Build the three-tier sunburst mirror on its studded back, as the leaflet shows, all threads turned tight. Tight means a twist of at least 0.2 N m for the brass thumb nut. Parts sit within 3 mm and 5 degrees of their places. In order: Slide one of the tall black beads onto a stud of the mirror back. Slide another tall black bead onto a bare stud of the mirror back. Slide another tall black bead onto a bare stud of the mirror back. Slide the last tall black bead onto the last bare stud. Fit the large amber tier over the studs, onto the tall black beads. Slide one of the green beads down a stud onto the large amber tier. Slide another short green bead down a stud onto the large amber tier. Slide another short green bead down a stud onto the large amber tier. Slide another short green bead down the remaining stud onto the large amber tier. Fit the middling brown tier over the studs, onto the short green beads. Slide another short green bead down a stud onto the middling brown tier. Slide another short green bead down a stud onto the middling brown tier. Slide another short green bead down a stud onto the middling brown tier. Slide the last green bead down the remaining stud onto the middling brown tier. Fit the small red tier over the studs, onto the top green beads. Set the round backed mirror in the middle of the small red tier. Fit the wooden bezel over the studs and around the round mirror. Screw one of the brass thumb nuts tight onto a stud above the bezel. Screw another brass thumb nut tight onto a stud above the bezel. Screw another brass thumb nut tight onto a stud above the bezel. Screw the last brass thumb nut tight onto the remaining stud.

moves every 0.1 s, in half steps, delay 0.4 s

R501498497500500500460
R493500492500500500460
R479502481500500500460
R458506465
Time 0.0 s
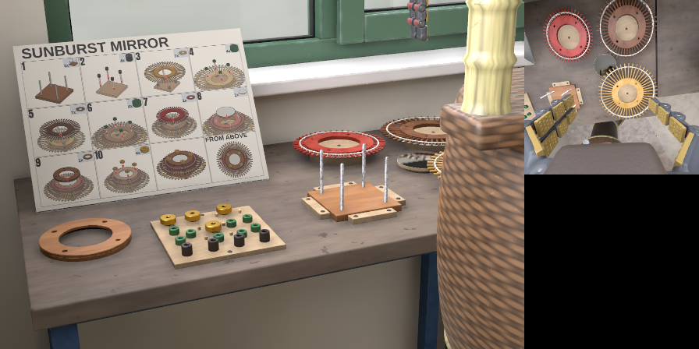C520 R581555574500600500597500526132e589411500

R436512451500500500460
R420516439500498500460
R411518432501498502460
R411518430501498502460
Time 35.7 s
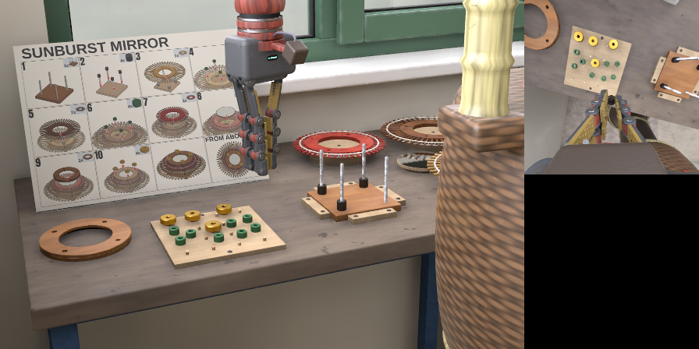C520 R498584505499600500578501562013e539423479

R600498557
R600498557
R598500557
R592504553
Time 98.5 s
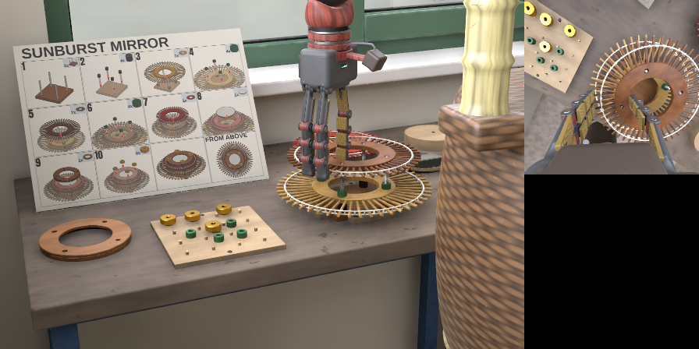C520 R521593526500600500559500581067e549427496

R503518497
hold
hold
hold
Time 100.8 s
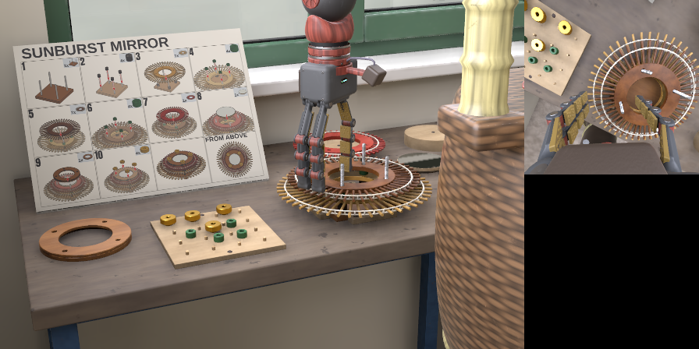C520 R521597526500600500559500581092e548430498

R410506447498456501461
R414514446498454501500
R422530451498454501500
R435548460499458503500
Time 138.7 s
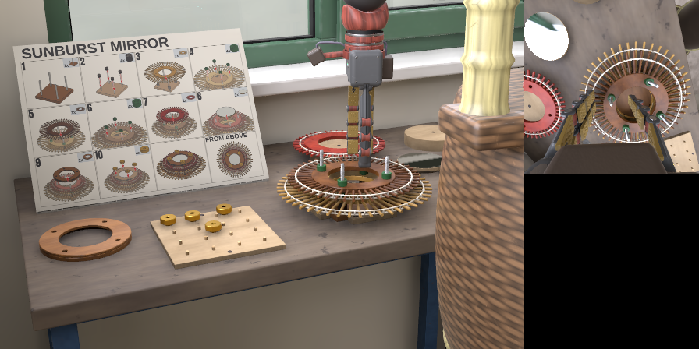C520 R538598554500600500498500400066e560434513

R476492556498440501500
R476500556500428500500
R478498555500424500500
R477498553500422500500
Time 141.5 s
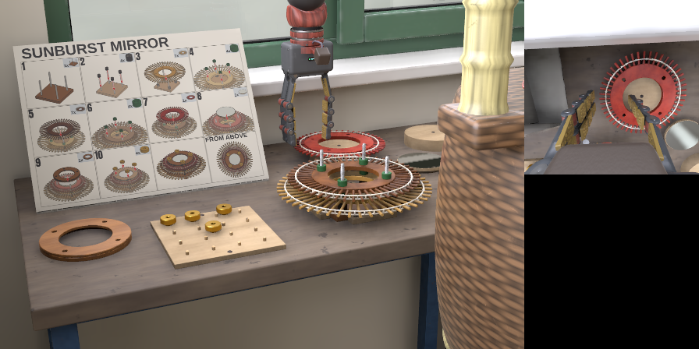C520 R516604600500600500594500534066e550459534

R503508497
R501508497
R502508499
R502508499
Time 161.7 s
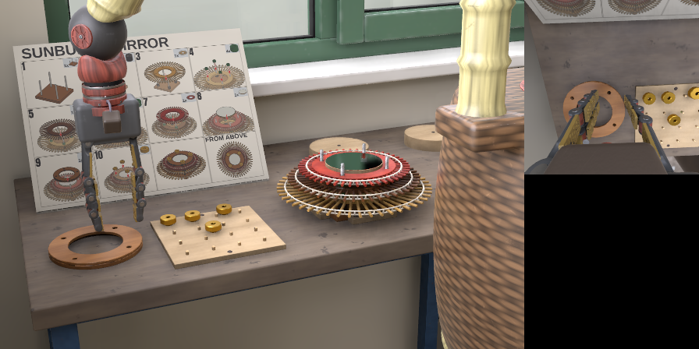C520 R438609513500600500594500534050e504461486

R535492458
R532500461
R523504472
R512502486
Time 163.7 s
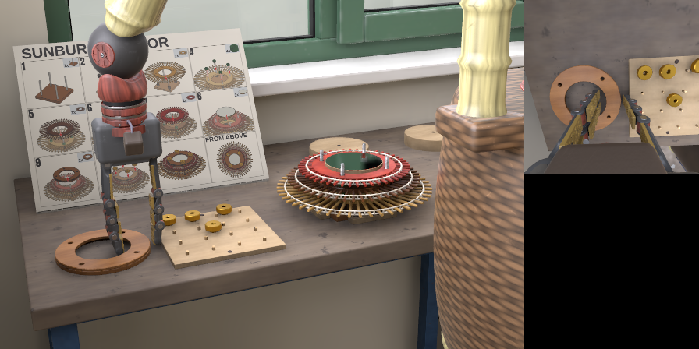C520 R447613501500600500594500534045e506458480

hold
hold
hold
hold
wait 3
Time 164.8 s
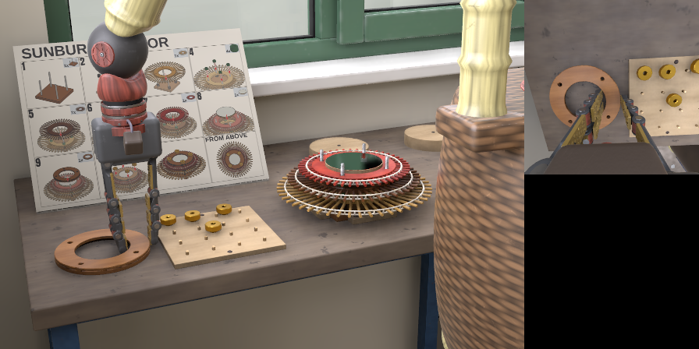C520 R447613502500600500594500534034e506458480

R504444499
R506424498
R509404503
R521396508
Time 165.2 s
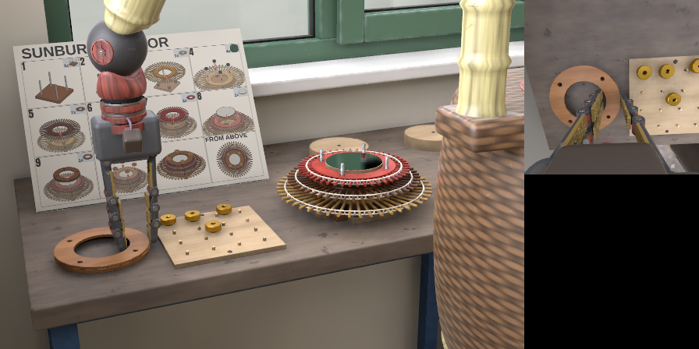C520 R447612501500600500594500534034e506457480

R550410520500502500500
R579434532499504498500
R599466540
R604486543499504498500
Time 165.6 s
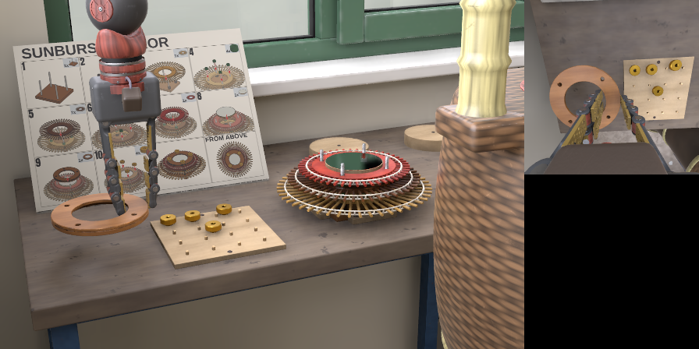C520 R448595502500600500594500534034e511447478

R608498543
R608498543
R608496543502502499500
R608496543501504497500
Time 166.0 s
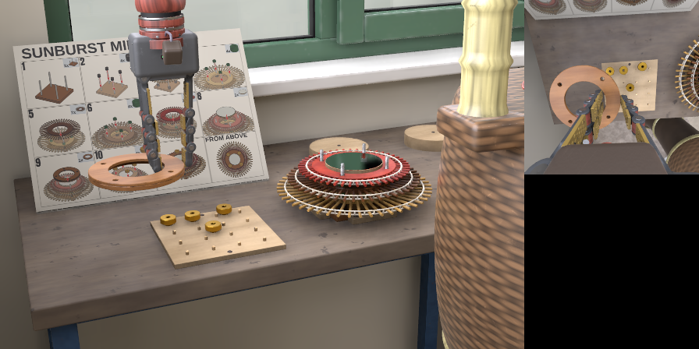C520 R464584509499600500595501532034e523433480

R608498543
R608498543499502498500
R608498543500502500500
R608496543502504499500
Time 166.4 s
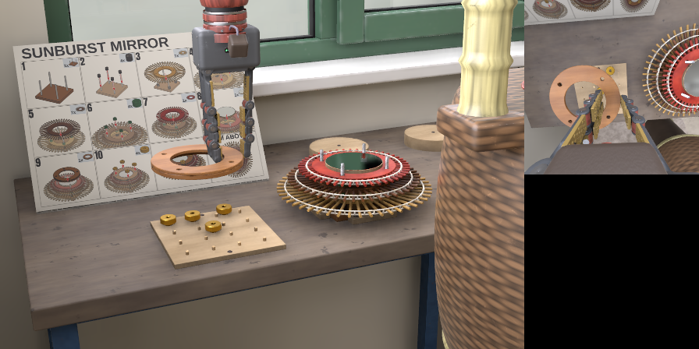C520 R486584518499600500595501530034e534428485

R608498543
R608498543501502497500
R608498543501502497500
R606498544
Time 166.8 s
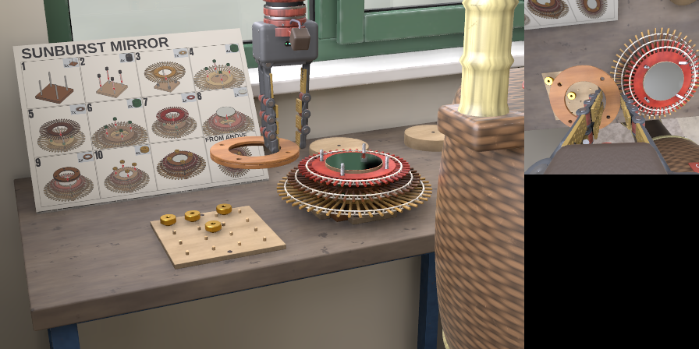C520 R507584528499600499596501529034e546424491

R603500541501502497500
R592504538
R563514526
R533524513
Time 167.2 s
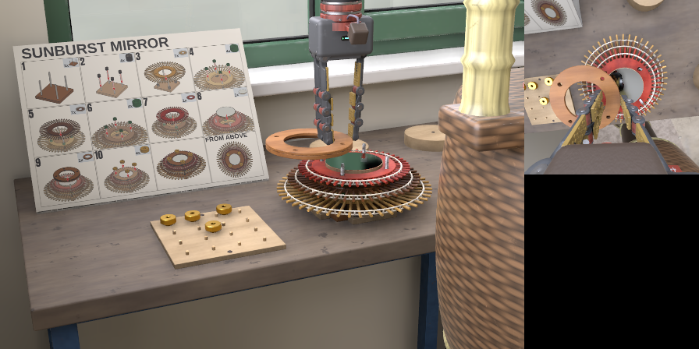C520 R529584537499600500596501527034e557422496

R511518503
hold
R502496499
hold
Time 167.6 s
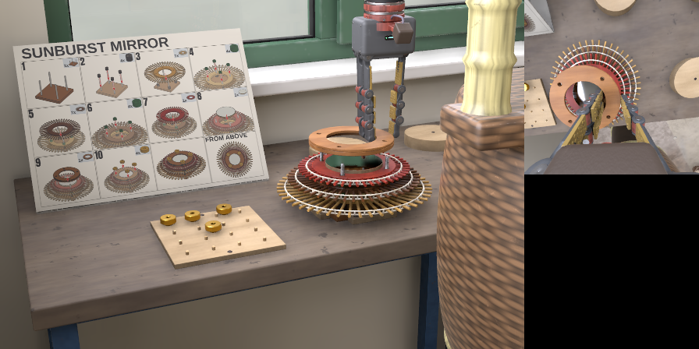C520 R545586544500600500597500526034e566422502

hold
hold
R502498499
R501500497
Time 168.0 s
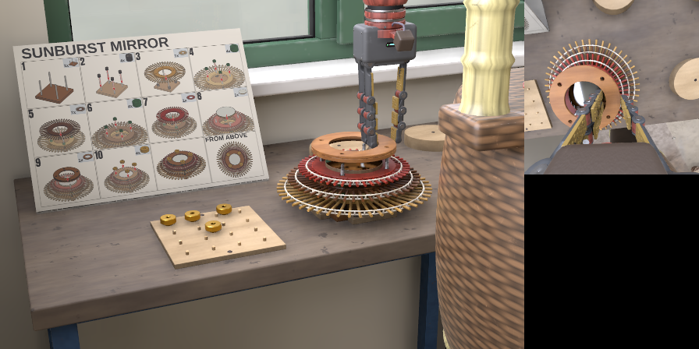C520 R545588544501600500597499526034e566424504

R501502497
R502504499
R502504499
R504506499
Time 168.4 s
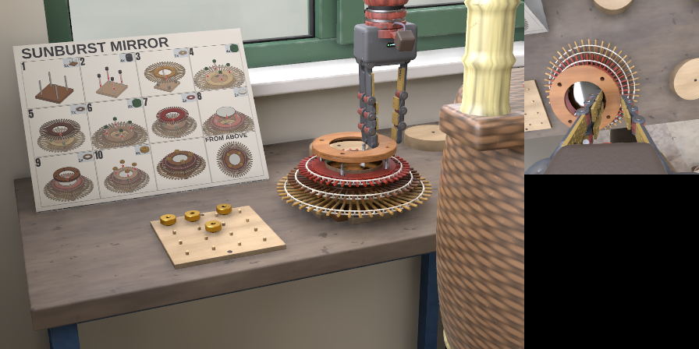C520 R545589544500600500597500526034e566424504

R503506497
R501506497
R502506499499500503500
R504508499497500505500
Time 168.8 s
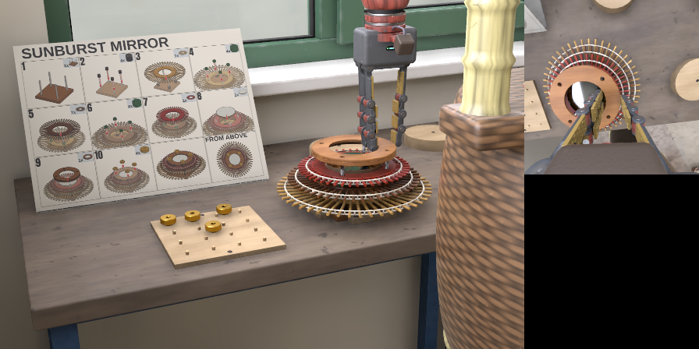C520 R545590544500600500597500526034e565425505

R506508500499500509500
R506506500498500507500
R504504501499500504500
R502502499
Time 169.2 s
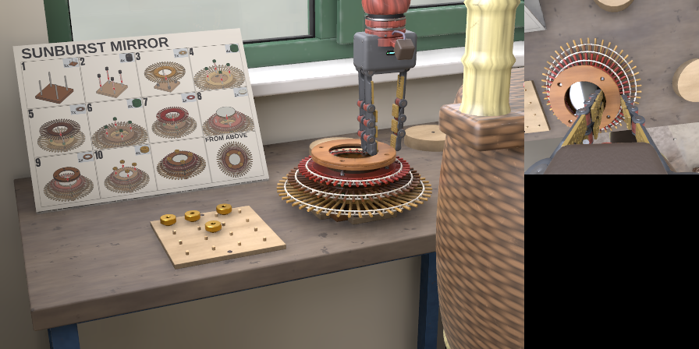C520 R545592544499600500596501526034e565427506

R502502499
R502502499
R499500498
hold
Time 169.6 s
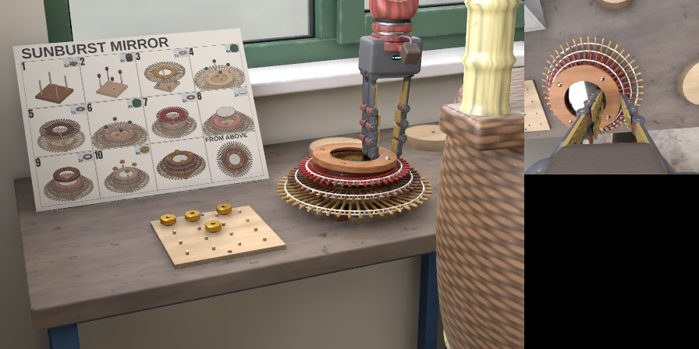C520 R546594544495600498596505526034e566428508

R499498498501500497500
R499500498503500495500
R499500498502500493500
hold
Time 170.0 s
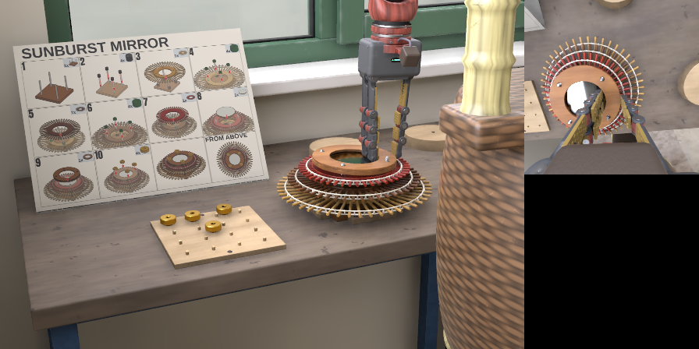C520 R545595544496600499596504526034e566429508

hold
hold
R502496499
hold
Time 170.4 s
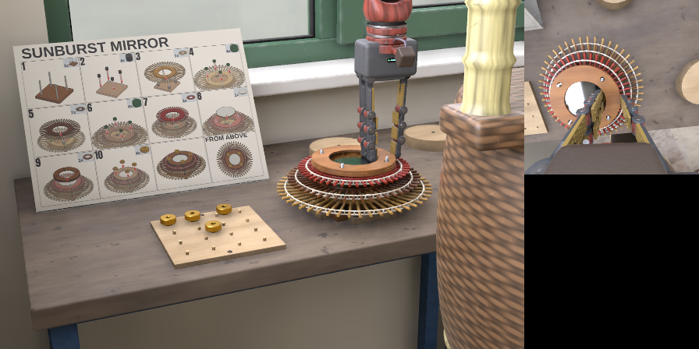C520 R545595544499600500596501526034e564429508

hold
hold
hold
hold
hold
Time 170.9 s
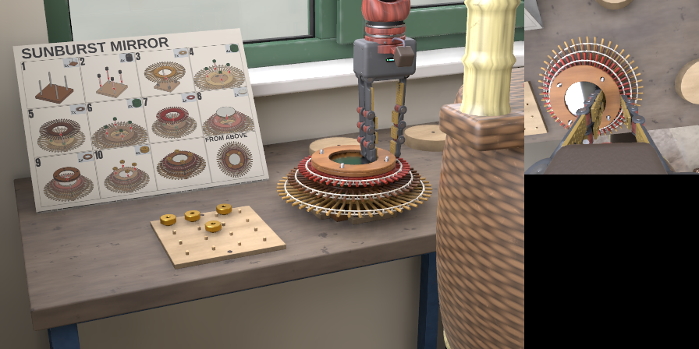C520 R545595544500600500597500526034e564429508

hold
R503498497500502500510
R503500497500502500508
hold
R502502499500500500500
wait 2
R501500497
R503498497
R504492499
R501480497
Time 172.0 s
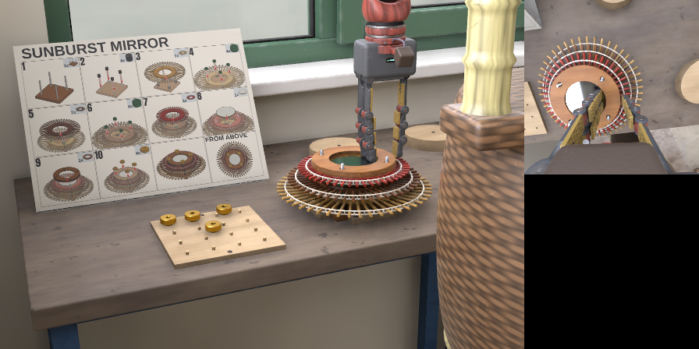C520 R545595544500600500597500526042e564429508

R490462495500496500500
R474450489500490500500
R441462481500478500500
R412484475500462500500
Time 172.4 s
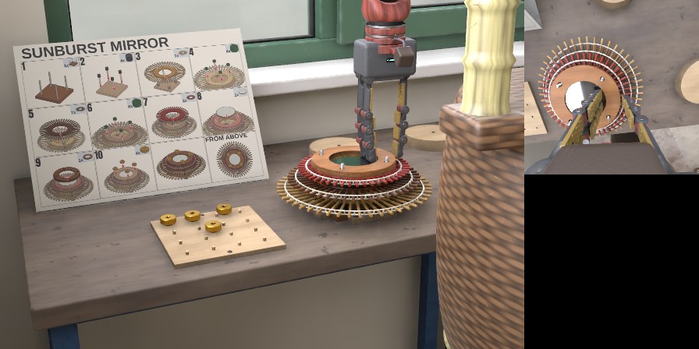C520 R545594544500600500597500526042e564429508

R397500472500448500500
R395502472500438500500
R398500469499434503500
R398498469499434503500
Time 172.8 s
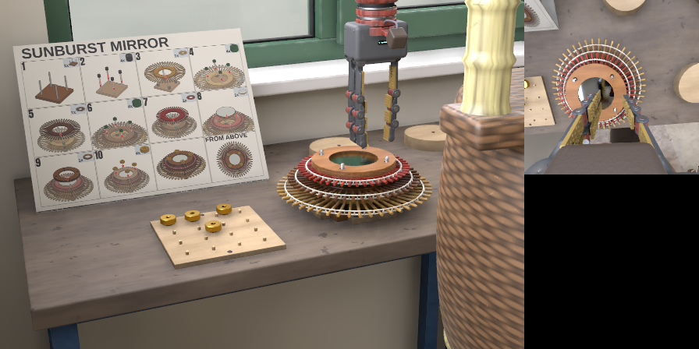C520 R539587542500600500594500533042e562424502

R400500469499434503500
R396500470499432503500
R396500470499432503500
R396500470501432502500
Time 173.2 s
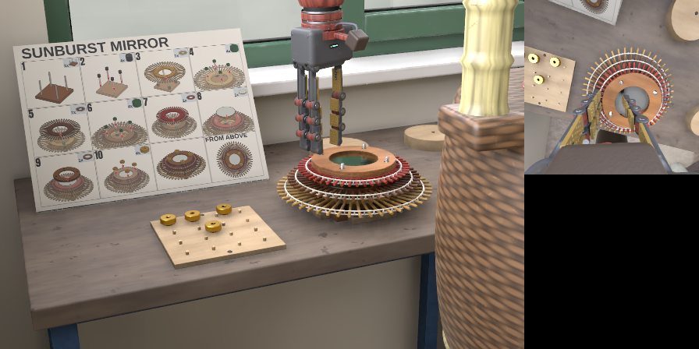C520 R517587537501600500573499568042e550426498

R399502471501434502500
R399506473499434503500
R410524474499438503500
R421544477499444503500
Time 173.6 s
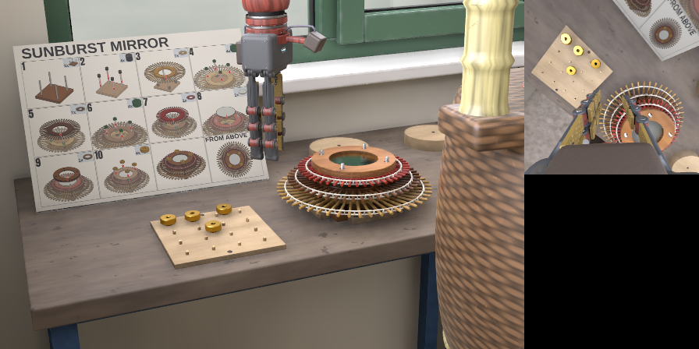C520 R496588531501600500533500594042e539430494

R446564481501458502500
R467574489501474502500
R490568495501488502500
R497552499
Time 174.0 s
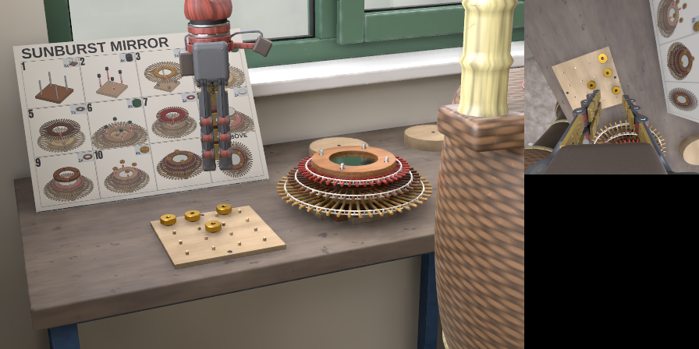C520 R475590525501600500487500599042e527436491

R502534499
R506524498
R502510499501500502500
hold
